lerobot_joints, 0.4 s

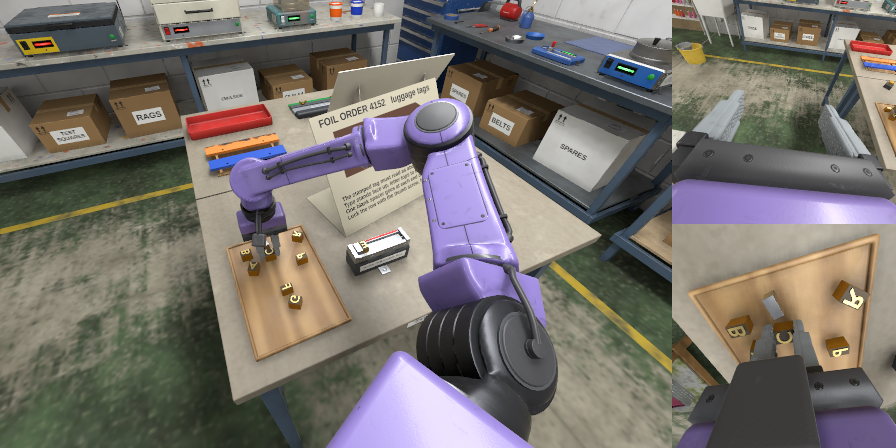R joints 118 54 46 97 -52 -81 87, 520 -313 900, 0 1 -100, -50 -87 -1, 24. L joints 148 114 77 141 -68 -76 -149, 422 333 1236, 89 -29 -34, -35 -93 -12, 94. Torso joints 741. Base. Head -50 46. Camera 102 -62 1458, 45 -54 -71, -77 -64 0
{"right_j1.pos": 117.9, "right_j2.pos": 54.2, "right_j3.pos": 46.3, "right_j4.pos": 97.5, "right_j5.pos": -52.4, "right_j6.pos": -80.6, "right_j7.pos": 86.9, "right_grip.pos": 26, "left_j1.pos": 148.2, "left_j2.pos": 113.5, "left_j3.pos": 76.7, "left_j4.pos": 140.9, "left_j5.pos": -68.1, "left_j6.pos": -76.2, "left_j7.pos": -148.9, "left_grip.pos": 100, "t1.pos": 740.5, "forward.pos": 0.0, "left.pos": 0.0, "turn_left.pos": 0.0, "pan.pos": -50.0, "tilt.pos": 45.5}

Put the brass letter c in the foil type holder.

{"right_j1.pos": 117.7, "right_j2.pos": 54.5, "right_j3.pos": 46.8, "right_j4.pos": 98.0, "right_j5.pos": -52.6, "right_j6.pos": -80.9, "right_j7.pos": 87.5, "right_grip.pos": 42, "left_j1.pos": 148.1, "left_j2.pos": 113.5, "left_j3.pos": 76.7, "left_j4.pos": 140.9, "left_j5.pos": -68.2, "left_j6.pos": -76.2, "left_j7.pos": -148.9, "left_grip.pos": 100, "t1.pos": 740.6, "forward.pos": 0.0, "left.pos": 0.0, "turn_left.pos": 0.0, "pan.pos": -50.0, "tilt.pos": 45.5}
